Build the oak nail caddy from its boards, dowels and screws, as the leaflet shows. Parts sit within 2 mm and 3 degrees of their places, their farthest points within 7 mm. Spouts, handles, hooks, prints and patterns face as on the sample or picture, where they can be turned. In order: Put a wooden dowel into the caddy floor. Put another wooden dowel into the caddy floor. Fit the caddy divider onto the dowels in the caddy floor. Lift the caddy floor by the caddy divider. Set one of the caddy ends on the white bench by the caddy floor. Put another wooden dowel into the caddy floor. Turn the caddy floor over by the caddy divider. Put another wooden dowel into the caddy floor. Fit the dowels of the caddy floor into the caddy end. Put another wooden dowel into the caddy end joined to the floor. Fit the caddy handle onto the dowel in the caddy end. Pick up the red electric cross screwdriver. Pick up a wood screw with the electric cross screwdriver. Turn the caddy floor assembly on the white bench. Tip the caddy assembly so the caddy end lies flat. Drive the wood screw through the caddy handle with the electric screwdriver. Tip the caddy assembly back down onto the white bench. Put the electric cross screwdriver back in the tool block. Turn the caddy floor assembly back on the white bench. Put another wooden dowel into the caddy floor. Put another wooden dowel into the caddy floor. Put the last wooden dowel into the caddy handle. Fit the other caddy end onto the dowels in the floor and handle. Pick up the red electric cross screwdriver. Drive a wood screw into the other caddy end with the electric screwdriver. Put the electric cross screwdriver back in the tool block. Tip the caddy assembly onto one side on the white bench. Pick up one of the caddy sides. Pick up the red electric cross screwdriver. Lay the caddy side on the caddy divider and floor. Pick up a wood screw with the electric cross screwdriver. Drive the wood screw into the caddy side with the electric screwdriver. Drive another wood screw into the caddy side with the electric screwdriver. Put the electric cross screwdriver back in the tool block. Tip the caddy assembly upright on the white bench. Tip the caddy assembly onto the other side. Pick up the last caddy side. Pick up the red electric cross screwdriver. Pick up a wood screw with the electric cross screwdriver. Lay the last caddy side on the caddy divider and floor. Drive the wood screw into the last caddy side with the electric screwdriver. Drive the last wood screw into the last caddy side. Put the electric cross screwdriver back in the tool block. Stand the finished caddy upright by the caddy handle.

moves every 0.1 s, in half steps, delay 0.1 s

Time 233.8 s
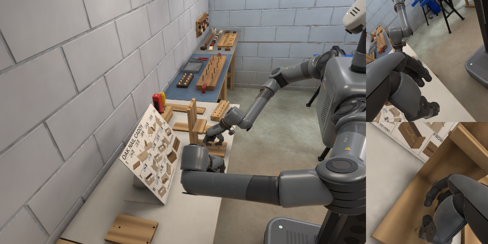C535 R523716501499600500404499527006t517530606i525563609m506544575r487540566e618647548 L515666393499600501452500412042t517482623i526424624m506424624r485424621e572602330

R503536503t501500503
Rt502499503
Rt502499504 L492502502
Rt503499504
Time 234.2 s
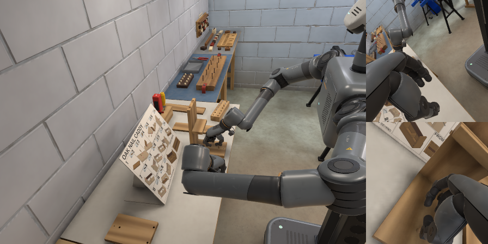C535 R523716501500600500404500527006t516531605i525563609m506544575r487540566e618647547 L515666393499600501452500412042t517482623i526424624m506424624r485424621e572602330

R504536505
Rt503499504
Rt504499505
R503534503 L492498502
R503530503t504499505 L492492502
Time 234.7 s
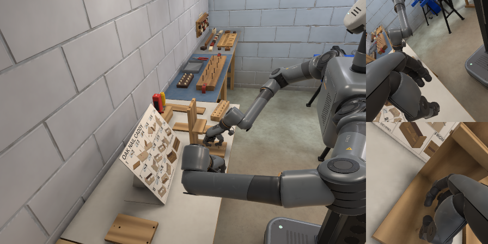C535 R523716501500600500404500527007t516530607i525563609m506544575r487540566e618647548 L515665393499600501452500412042t517482623i526424624m506424624r485424621e572602330

R503518503 L492478502
R504500501e504494507 L494460502
R507474502501502502500 L496444501
R511444507501506502500 L500430500
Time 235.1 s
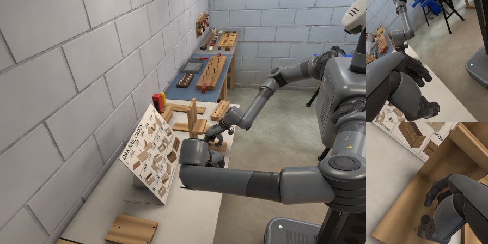C535 R523715501501600500404501527007t519530611i525563609m506544575r487540566e618646548 L514659393499600500452500412042t517482623i526424624m506424624r485424621e573601330

R519424521501514502500t499500498 L504428501
R533424534501522502500t498501497 L504436501
R543428546500528500500t498501497e534464531 L501452502e501482504
R548430555500532500500e537460533 L499470502
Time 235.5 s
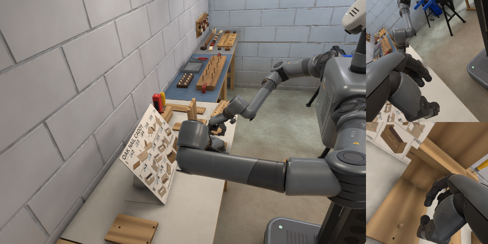C535 R530697508499600500409499542006t518530609i525563609m506544575r487540566e624639555 L515643393499600501453500412042t517482623i526424624m506424624r485424621e574596330

R551432558502534499500t499500499 L498484501
R553432557501536498500
R552430555501536498500
R552430555501536498500
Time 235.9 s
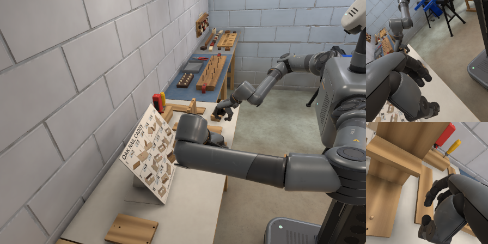C535 R541682521499600500423499564006t517530608i525563609m506544575r487540566e633631562 L514641394499600501452500412042t517482623i526424624m506424624r485424621e574595330

R553432557499536498500
R553432559499536498500e543444518
R553430559501536498500
R553430557502536499500
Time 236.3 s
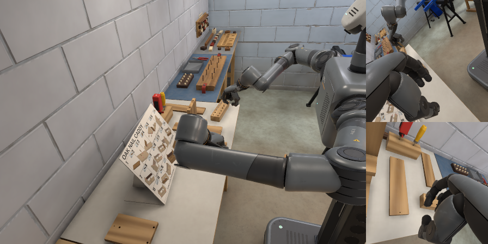C535 R553667533499600500443500582006t517530608i525563609m506544575r487540566e643619566 L514641394499600501452500412042t517482623i526424624m506424624r485424621e574595330

R552432555500536500500
R553430557499536498500
R551430560501536498500
R553430559501536498500
